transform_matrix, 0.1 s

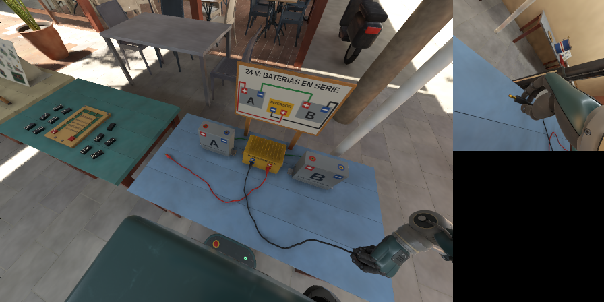R 273 -402 883, 2 37 -93, -99 16 4, 8, tips 15 33 125, 25 56 126, 6 56 125, -10 42 56, -22 42 51. Base. Head 22 57. Camera 117 20 1521, 51 21 -83, 38 -93 0
matrix: -0.165 -0.986 0.023 0.273 -0.915 0.162 0.369 -0.402 -0.367 0.040 -0.929 0.883; gripper: 0.008; thumb: 0.015 0.033 0.125; index: 0.025 0.056 0.126; middle: 0.006 0.056 0.125; ring: -0.010 0.042 0.056; little: -0.022 0.042 0.051
base: 0.000 0.000 0.000
head: 0.385 0.987

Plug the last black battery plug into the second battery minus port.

matrix: -0.306 -0.941 0.147 0.291 -0.807 0.338 0.485 -0.397 -0.506 0.030 -0.862 0.903; gripper: 0.000; thumb: 0.018 0.055 0.117; index: 0.022 0.044 0.121; middle: 0.005 0.046 0.121; little: -0.021 0.041 0.052
